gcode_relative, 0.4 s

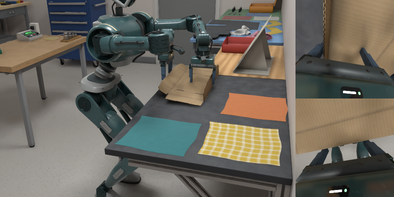R 284 -4 827, -2 0 -100, 3 -100 0, 110. L 470 2 807, 0 -1 -100, -100 -3 0, 102. Base. Camera 809 -1572 1358, -35 86 -37, 93 36 -4

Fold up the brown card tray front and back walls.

T1 G91 G1 X5.8 Y0.2 Z-0.6
T2 G91 G1 X0.6 Y-0.1 Z-3.3 A0.0 B0.0 C0.0 S99.7
